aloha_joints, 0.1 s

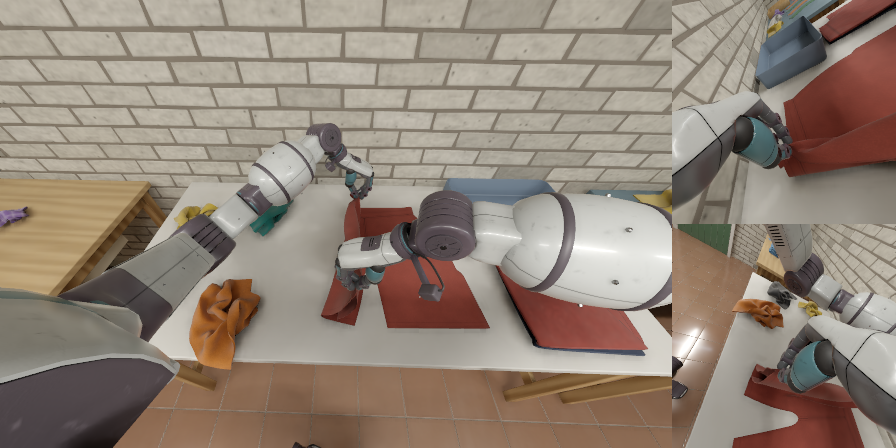R joints 99 37 -97 130 76 -47 1, 423 84 996, 0 1 -100, -4 100 1, 0, tips 20 54 151, 28 69 154, 6 66 152. L joints 61 31 -32 78 66 -74 -36, 817 207 909, 0 0 -100, -56 83 0, 0, tips 23 -53 152, 32 -70 154, 6 -66 153. Torso joints 518. Base. Head 22 48. Camera 161 29 1489, 62 25 -74, 37 -93 0
[1.068, 0.540, -0.559, 1.359, 1.155, -1.296, -0.630, 0.00, 0.023, -0.053, 0.152, 0.032, -0.070, 0.154, 0.006, -0.066, 0.153, 1.719, 0.653, -1.690, 2.261, 1.325, -0.828, 0.025, 0.00, 0.020, 0.054, 0.151, 0.028, 0.069, 0.154, 0.006, 0.066, 0.152, 0.518, 0.000, 0.000, 0.000, 0.382, 0.836]

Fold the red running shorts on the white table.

[1.079, 0.519, -0.570, 1.351, 1.136, -1.293, -0.607, 0.00, 0.025, -0.079, 0.139, 0.029, -0.050, 0.145, 0.006, -0.060, 0.150, 1.739, 0.713, -1.701, 2.264, 1.386, -0.815, -0.051, 0.00, 0.025, 0.079, 0.140, 0.029, 0.050, 0.146, 0.006, 0.060, 0.149, 0.518, 0.000, 0.000, 0.000, 0.379, 0.835]
